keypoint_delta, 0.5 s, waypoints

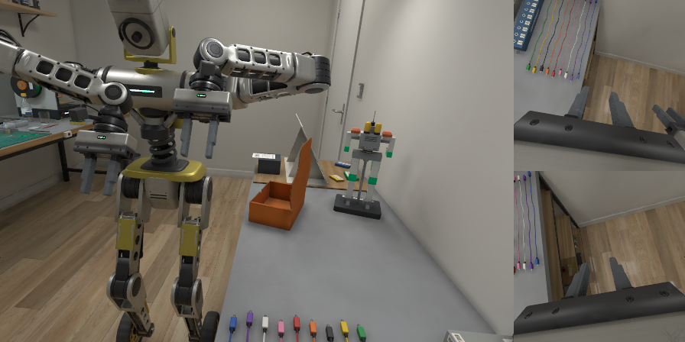R -321 256 568, -4 85 -53, -100 0 7, 37. L -108 157 554, -4 85 -53, -100 0 7, 37. Base. Camera 488, 2 33 95, 100 -6 0

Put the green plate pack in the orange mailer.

R500499501500501500500501500 L500499501501500500501500500 B385500500
